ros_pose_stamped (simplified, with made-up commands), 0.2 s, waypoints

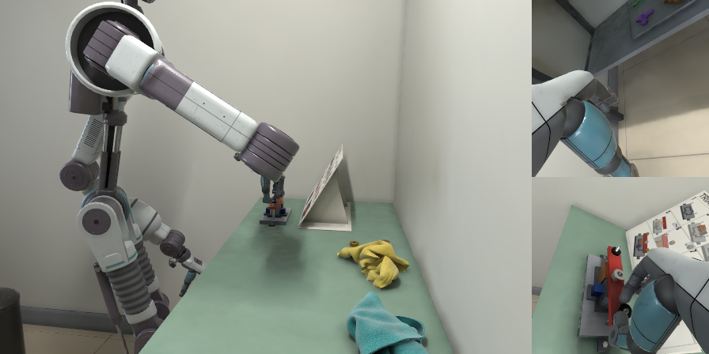R 495 149 859, 1 1 -100, 67 74 2, 7, tips 24 38 133, 27 75 134, 9 56 79. L 217 303 445, -6 16 -99, -100 -1 6, 119, tips 22 14 152, 30 -130 154, 6 -130 154. Camera 182 -1447 1281, 17 97 -20, 98 -18 0
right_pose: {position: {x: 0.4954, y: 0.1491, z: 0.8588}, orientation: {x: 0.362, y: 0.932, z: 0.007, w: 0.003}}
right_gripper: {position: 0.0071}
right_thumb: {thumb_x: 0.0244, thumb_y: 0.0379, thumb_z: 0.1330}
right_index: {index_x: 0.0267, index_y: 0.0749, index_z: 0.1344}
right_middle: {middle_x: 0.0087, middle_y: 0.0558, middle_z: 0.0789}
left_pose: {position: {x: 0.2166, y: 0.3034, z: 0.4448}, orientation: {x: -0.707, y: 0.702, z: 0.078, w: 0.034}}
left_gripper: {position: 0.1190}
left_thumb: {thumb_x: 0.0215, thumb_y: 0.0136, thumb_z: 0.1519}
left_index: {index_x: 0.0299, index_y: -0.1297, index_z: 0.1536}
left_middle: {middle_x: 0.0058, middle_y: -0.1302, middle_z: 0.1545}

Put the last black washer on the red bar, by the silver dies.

right_pose: {position: {x: 0.4954, y: 0.1490, z: 0.8507}, orientation: {x: 0.361, y: 0.932, z: 0.007, w: 0.004}}
right_gripper: {position: 0.0000}
right_thumb: {thumb_x: 0.0256, thumb_y: 0.0488, thumb_z: 0.1286}
right_index: {index_x: 0.0286, index_y: 0.0637, index_z: 0.1288}
right_middle: {middle_x: 0.0087, middle_y: 0.0558, middle_z: 0.0788}
left_pose: {position: {x: 0.2167, y: 0.3035, z: 0.4448}, orientation: {x: -0.707, y: 0.702, z: 0.078, w: 0.034}}
left_thumb: {thumb_x: 0.0216, thumb_y: 0.0135, thumb_z: 0.1519}
